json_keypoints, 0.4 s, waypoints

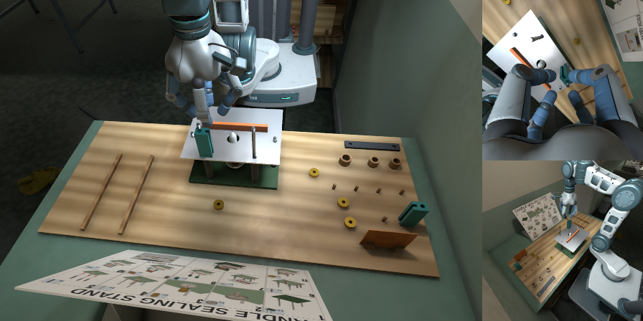R 504 -87 1124, 1 0 -100, 11 -99 0, 36, tips 0 -28 157, 27 0 157, 0 28 157, -28 0 157. Base. Camera 927 31 1500, -61 -9 -78, -7 100 -6
{"arm": {"points": [502.8, -87.1, 1244.2, 500.7, -59.2, 1124.1, 507.1, -115.2, 1124.2], "thumb": [0.0, -27.7, 157.0], "index": [27.4, 0.0, 157.1], "middle": [0.0, 27.7, 156.8], "ring": [-27.9, 0.0, 157.4]}, "base": [0.0, 0.0, 0.000]}

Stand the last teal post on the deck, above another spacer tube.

{"arm": {"points": [526.0, 13.1, 1232.7, 506.5, 33.3, 1112.7, 545.8, -7.0, 1112.8], "thumb": [0.0, -27.8, 156.9], "index": [27.5, 0.0, 157.0], "middle": [0.0, 27.0, 156.7], "ring": [-28.0, 0.0, 157.4]}}
